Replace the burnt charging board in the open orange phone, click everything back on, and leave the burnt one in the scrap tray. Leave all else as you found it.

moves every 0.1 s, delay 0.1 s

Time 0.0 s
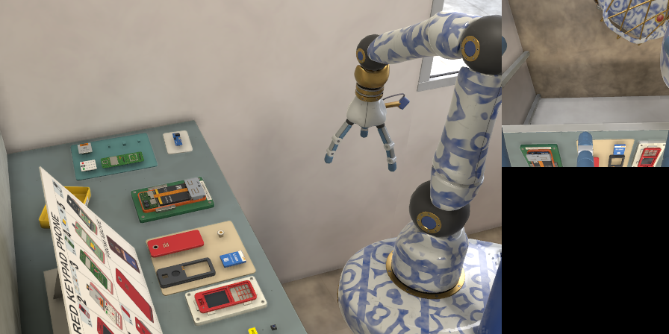C537 R566711552499600500478499402142t500418647i571541647m429541647e598614487

hold
B502498500
B508492500
B516484500
B524477500
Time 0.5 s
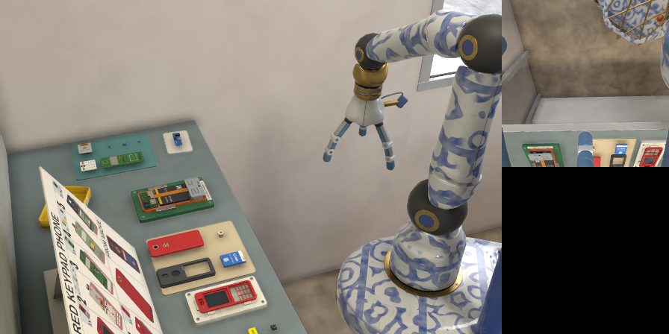C537 R563711556499600500478500402142t500418647i571541647m429541647e595614491

B530470500
B536464500
B541459501
B545455501
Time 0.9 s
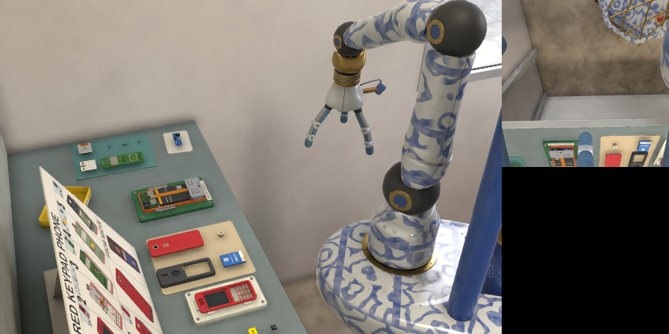C537 R554711571499600500478500402142t500418647i571541647m429541647e588614503

B547453500
B548452500
B548453500
B546454500
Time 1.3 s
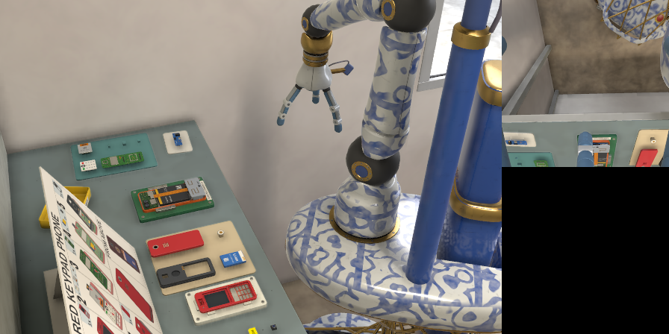C537 R538711595499600500478499402142t500418647i571541647m429541647e572614527

B543457500
B538462501
B533468501
B527474500
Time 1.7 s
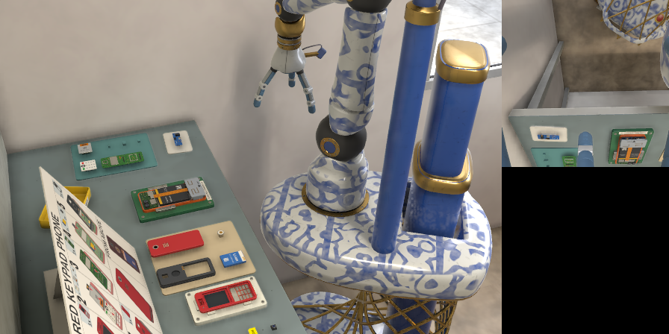C537 R523711618499600499479499402142t500418647i571541647m429541647e555614552

B519480500
B511488500
hold
hold
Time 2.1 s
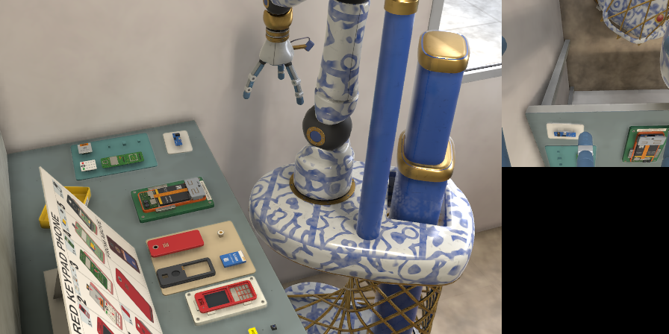C537 R518711625499600499479499402142t500418647i571541647m429541647e551614559

hold
hold
hold
hold
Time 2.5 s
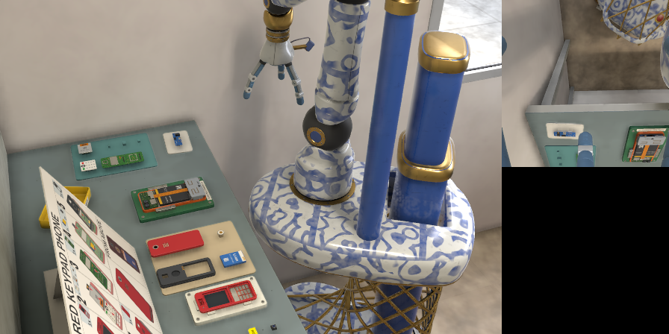C537 R519711624499600500479499402142t500418647i571541647m429541647e551614559

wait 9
R495501494500501500500t500504500i497498500m503498500
R490502487500502500500t500509500i492495500m508495500
R484503479500503500500t500512500i490494500m510494500
R479504473500503500500t500510500i491495500m509495500
